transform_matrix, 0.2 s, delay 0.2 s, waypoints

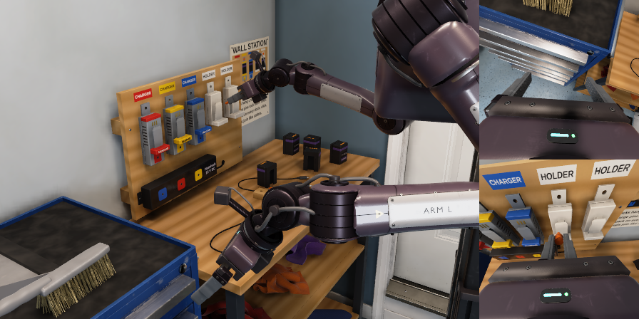R 615 -467 321, 84 -22 -50, -26 -97 0, 16. L 364 303 218, 65 -1 -76, 0 -100 1, 110. Base. Camera 68 941 719, 33 -87 -37, -94 -34 -3
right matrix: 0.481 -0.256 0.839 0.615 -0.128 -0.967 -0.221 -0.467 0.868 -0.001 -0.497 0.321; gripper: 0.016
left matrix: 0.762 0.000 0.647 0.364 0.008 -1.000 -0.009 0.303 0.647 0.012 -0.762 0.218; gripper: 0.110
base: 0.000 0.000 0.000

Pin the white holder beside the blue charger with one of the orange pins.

right matrix: 0.200 -0.263 0.944 0.642 -0.054 -0.965 -0.257 -0.478 0.978 0.000 -0.207 0.357; gripper: 0.000
left matrix: 0.767 -0.001 0.642 0.364 0.009 -1.000 -0.011 0.302 0.642 0.014 -0.767 0.219
